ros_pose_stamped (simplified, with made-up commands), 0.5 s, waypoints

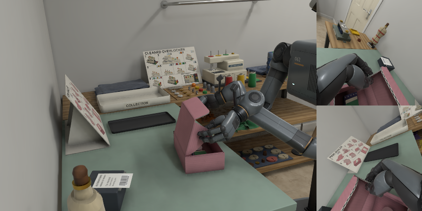R 614 -77 155, 86 37 -36, 30 -93 -23, 0, tips 15 39 122, 24 54 124, 6 58 126, -13 41 57. L 617 126 151, 85 -37 -38, -30 -93 24, 0, tips 16 -41 122, 24 -56 125, 6 -59 126, -13 -42 57. Base. Camera 918 987 581, -16 -93 -33, -98 19 -5
right_pose: {position: {x: 0.6139, y: -0.0768, z: 0.1554}, orientation: {x: -0.822, y: -0.065, z: -0.536, w: 0.182}}
right_gripper: {position: 0.0000}
right_thumb: {thumb_x: 0.0149, thumb_y: 0.0393, thumb_z: 0.1220}
right_index: {index_x: 0.0241, index_y: 0.0538, index_z: 0.1241}
right_middle: {middle_x: 0.0056, middle_y: 0.0579, middle_z: 0.1258}
right_ring: {ring_x: -0.0134, ring_y: 0.0413, ring_z: 0.0571}
left_pose: {position: {x: 0.6170, y: 0.1258, z: 0.1509}, orientation: {x: 0.828, y: -0.063, z: 0.527, w: 0.183}}
left_gripper: {position: 0.0005}
left_thumb: {thumb_x: 0.0159, thumb_y: -0.0405, thumb_z: 0.1224}
left_index: {index_x: 0.0243, index_y: -0.0562, index_z: 0.1251}
left_middle: {middle_x: 0.0056, middle_y: -0.0588, middle_z: 0.1260}
left_ring: {ring_x: -0.0135, ring_y: -0.0418, ring_z: 0.0570}
base: {forward: 0.0000, left: 0.0000, turn_left: 0.000}

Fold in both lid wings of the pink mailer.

right_pose: {position: {x: 0.5957, y: -0.0657, z: 0.1097}, orientation: {x: -0.772, y: -0.119, z: -0.592, w: 0.196}}
right_thumb: {thumb_x: 0.0210, thumb_y: 0.0667, thumb_z: 0.1087}
right_index: {index_x: 0.0229, index_y: 0.0390, index_z: 0.1180}
right_middle: {middle_x: 0.0056, middle_y: 0.0382, middle_z: 0.1160}
right_ring: {ring_x: -0.0132, ring_y: 0.0411, ring_z: 0.0572}
left_pose: {position: {x: 0.5983, y: 0.1161, z: 0.1060}, orientation: {x: 0.778, y: -0.115, z: 0.585, w: 0.198}}
left_gripper: {position: 0.0000}
left_thumb: {thumb_x: 0.0214, thumb_y: -0.0675, thumb_z: 0.1088}
left_index: {index_x: 0.0229, index_y: -0.0385, index_z: 0.1180}
left_middle: {middle_x: 0.0056, middle_y: -0.0393, middle_z: 0.1167}
left_ring: {ring_x: -0.0132, ring_y: -0.0412, ring_z: 0.0573}
